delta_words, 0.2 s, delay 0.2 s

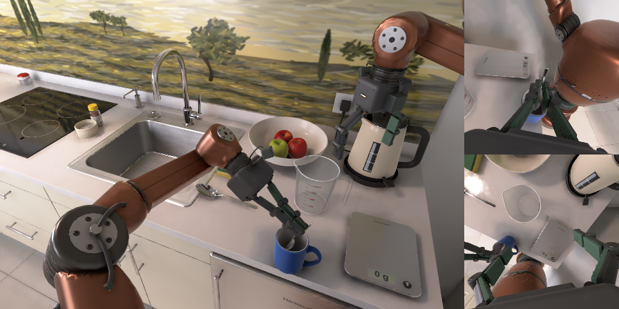R 314 406 565, 0 100 0, 93 0 37, 138. L 144 519 428, 69 52 -50, -59 0 -81, 7. Camera 665, -1 59 81, 100 1 0

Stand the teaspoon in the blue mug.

R right 0 L left 3 down 39 away 2 tipaway 0 close 7
